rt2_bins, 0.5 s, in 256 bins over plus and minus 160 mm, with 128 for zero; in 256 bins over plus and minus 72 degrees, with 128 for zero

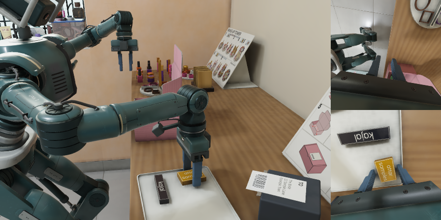R 509 -361 819, 0 -1 -100, -17 98 -1, 60. L 333 257 969, -2 -17 -98, 100 -9 0, 30. Base. Camera 386 -1012 1259, 8 93 -36, 99 -10 -3

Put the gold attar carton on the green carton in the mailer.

0 128 129 128 128 128 128 133 128 128 128 128 128 128 185 128 128 128
